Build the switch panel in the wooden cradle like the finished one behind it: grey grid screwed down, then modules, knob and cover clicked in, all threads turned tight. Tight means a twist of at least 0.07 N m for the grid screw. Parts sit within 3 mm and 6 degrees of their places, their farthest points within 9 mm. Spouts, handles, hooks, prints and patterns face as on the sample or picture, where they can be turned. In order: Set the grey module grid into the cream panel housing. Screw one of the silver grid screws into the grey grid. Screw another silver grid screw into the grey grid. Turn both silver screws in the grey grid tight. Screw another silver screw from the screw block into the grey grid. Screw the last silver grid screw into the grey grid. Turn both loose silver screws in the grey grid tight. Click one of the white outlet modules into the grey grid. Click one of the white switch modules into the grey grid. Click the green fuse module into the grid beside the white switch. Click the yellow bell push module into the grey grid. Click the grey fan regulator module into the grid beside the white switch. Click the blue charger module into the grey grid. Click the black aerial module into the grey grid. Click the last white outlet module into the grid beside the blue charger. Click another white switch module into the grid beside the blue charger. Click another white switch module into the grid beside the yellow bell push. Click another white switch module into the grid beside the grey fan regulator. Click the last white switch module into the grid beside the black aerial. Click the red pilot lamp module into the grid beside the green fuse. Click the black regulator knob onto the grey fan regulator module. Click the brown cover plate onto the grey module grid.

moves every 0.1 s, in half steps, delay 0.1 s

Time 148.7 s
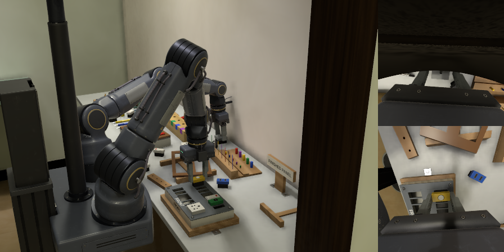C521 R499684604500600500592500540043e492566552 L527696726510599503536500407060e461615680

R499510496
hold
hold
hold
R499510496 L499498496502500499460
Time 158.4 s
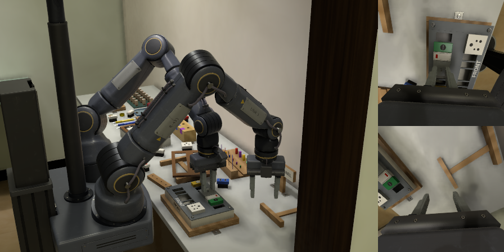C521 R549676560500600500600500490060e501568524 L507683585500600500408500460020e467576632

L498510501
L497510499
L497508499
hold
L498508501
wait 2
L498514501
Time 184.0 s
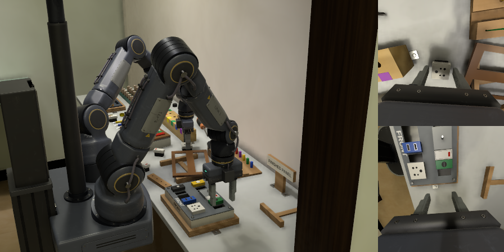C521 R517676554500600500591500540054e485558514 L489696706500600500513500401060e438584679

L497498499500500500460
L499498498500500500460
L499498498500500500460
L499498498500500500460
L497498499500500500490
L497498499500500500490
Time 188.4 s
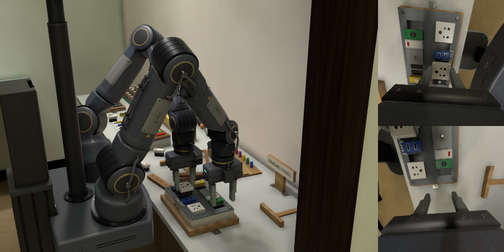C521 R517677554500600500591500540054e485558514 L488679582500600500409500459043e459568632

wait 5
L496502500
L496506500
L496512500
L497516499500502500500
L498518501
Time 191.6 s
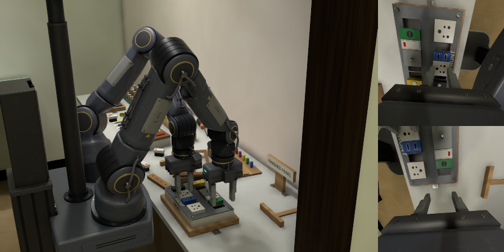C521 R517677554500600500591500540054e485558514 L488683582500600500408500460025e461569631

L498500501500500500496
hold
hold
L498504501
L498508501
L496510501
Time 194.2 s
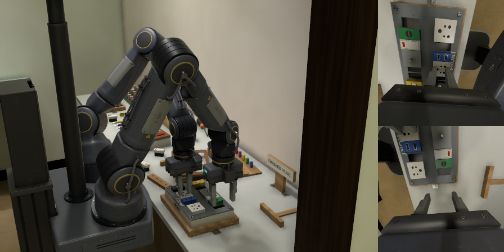C521 R517677554500600500591500540054e485558514 L488684583500600500408500460020e461570631

L498464501
L497476499
L498490501
L498496501
hold
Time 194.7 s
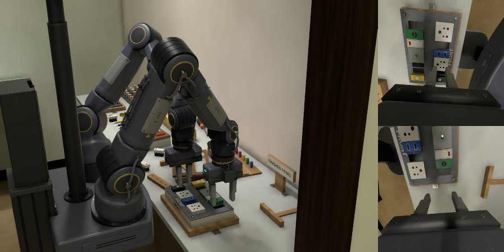C521 R517676554500600500591500540054e485558514 L488677583500600500408500460020e457567633

hold
B500503500
B499513500
B497527500
B496541500
B496551500
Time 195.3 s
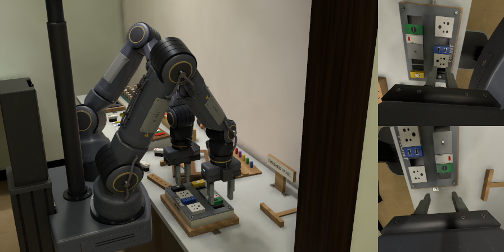C521 R515677558500600500591500540054e483558519 L485677587500600501408500460020e454566638

B495558500
B494561500
B494562500
B495557500
B496551500
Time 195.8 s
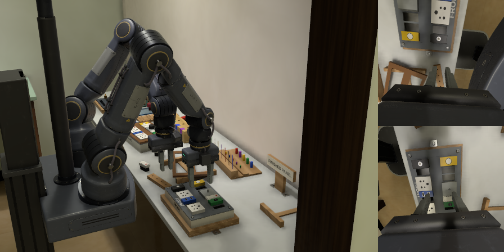C521 R500676585500600500591500541054e468558545 L470677614500600500408500460020e440566664

B497540500
B497527500
B498513500
hold
hold
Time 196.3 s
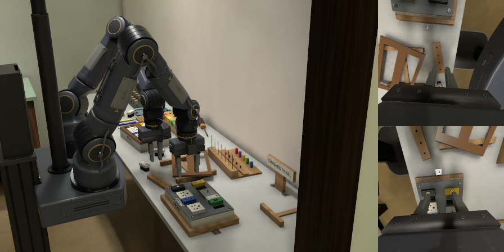C521 R490676602500600500591500540054e459558562 L461677631500600500408500460020e431567681

hold
hold
R491490510500506500500 L493490511500494500500
R480484522500516500506 L488484526500484500500
R462486548500528500500 L476486556500470500500
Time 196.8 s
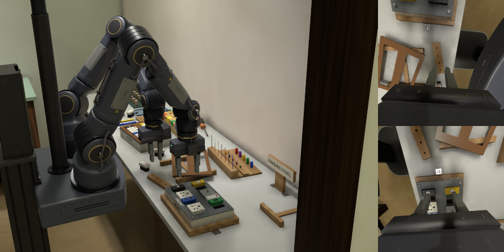C521 R491676601500600500592500539054e459558561 L461676631500600500409500459020e430566681

R444492574500540500500 L465492583500458500540
R429496597500550500500 L456496610500446500500
R423498603500556500500 L450498619500442500500
R417502610500560500500 L448500626500438500500
R418504607500560500500 L449500621500438500500
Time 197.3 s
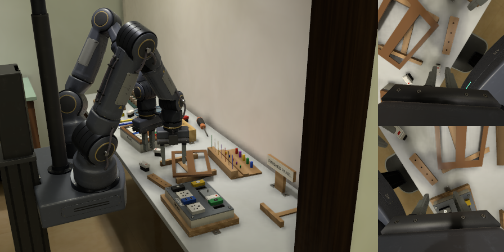C521 R476674621500600500600500502060e457556574 L452674653500600500432500426020e413559692

R420508606500560500500 L451500621500438500500
R422514606502560499500 L451498622502438499500
R423526603503560501500 L450498623503440501500
R429536597503558501500 L450500623501440502500
R444550574502550499500 L450500623500438500500
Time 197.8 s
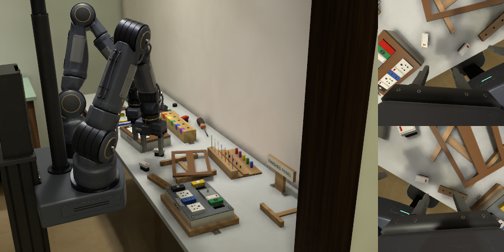C521 R455678649500600500587499451060e450558600 L439674686500600500482500402060e391555699

R462556548502540499500 L453498620502438499500
R480550522503526501500 L453498622503438501500
R494534507503512501500 L453498622501440502500
R501516497500504500500 L451498622501440502500
R501504497500502500500 L451498621503440501500
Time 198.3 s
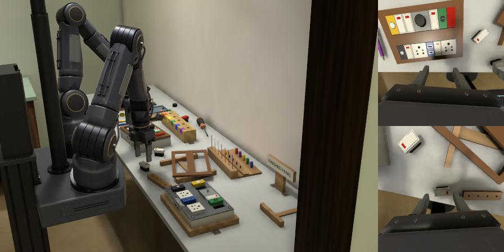C521 R446690661500600500568500427060e444565619 L426674718500600499538499408060e380555700

L453500620502440499500
L453500620502440499500
L453498620501440502500
L451498622501438502500
L451502622502438499500
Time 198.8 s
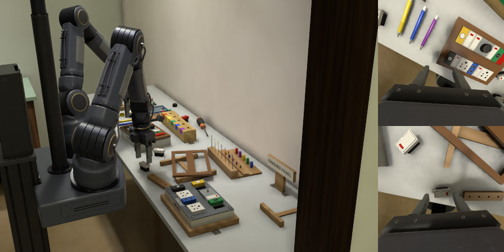C521 R446691661500600500567500426060e444566619 L413674751500600499581499442060e382559707

L450504623502438499500
L451508621501438502500
L454514617501440502500
L453524615502440499500
L457536608502442499500
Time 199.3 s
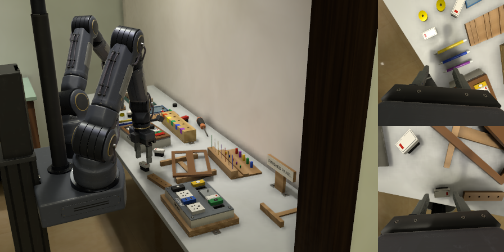C521 R447691661500600500567500426060e444566619 L400677783500600499600500495060e388570722

L467550585502448499500
L480556554503458501500
L488546526503474501500
L496532508502488499500
L499516498502496499500
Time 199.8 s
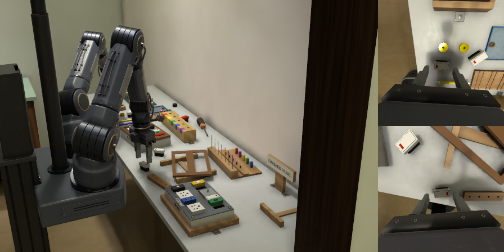C521 R447691661500600500567500426060e444565619 L392689803500600499593500536060e391588736

hold
hold
hold
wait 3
L500496496
hold
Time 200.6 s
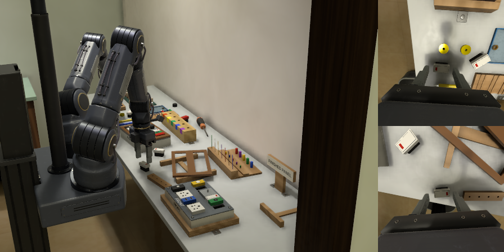C521 R447691661500600500567500426060e444565619 L392691803500600500593500537060e392589737

L500496496
hold
hold
R499508496
R500516494
R500520496
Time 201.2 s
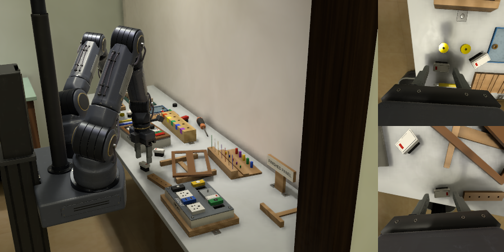C521 R446691661500600500567500426060e444566620 L393691802500600500593500537060e392588737

R501518497
R499514498
R499508498
R499504498
hold
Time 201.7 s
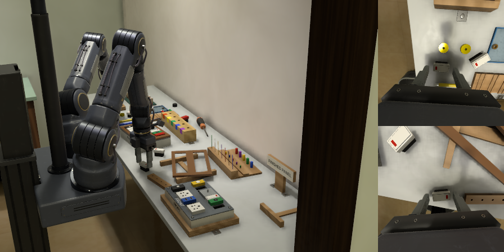C521 R447696661500600500567500426060e445568623 L393691802500600500593500537060e392588737

hold
R499498496500500500460
R499498496500500500460
R499498498500500500460
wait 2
R499500498502500499460
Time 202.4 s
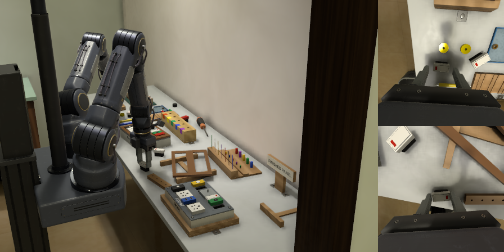C521 R447696661500600500567500426044e445568623 L393691802500600500593500537060e392588737

R499500498502500499490
R499500498500500500490
R499500498500500500490
hold
hold
hold
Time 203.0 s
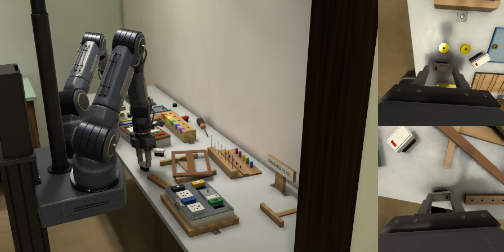C521 R447696661500600500567500426043e445568623 L393691802500600500593500537060e392588737

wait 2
R499486496
R500470496500498500500
R505446485500486500500
R514428469500476500500
R528428438500466500500
